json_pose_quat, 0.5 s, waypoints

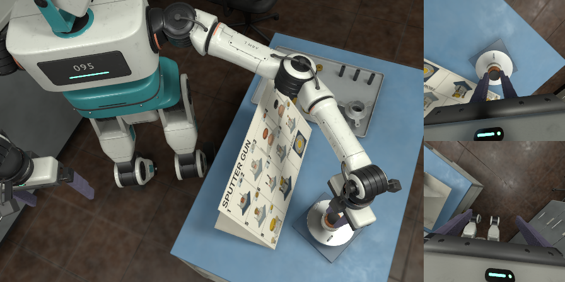R 433 -80 358, 0 0 -100, 0 -100 0, 128. L 500 576 117, 2 -8 -100, 97 24 0, 32. Base. Camera 726 337 1127, -44 -6 -89, 9 99 -12
{"right": {"position": [0.433, -0.080, 0.358], "rotation": [0.000, -1.000, 0.000, 0.000], "gripper": 0.128}, "left": {"position": [0.500, 0.576, 0.117], "rotation": [0.036, 0.615, 0.788, -0.026], "gripper": 0.032}, "base": [0.000, 0.000, 0.000]}

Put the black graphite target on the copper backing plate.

{"right": {"position": [0.433, -0.079, 0.358]}, "left": {"position": [0.500, 0.576, 0.115], "rotation": [0.035, 0.615, 0.787, -0.026], "gripper": 0.043}}
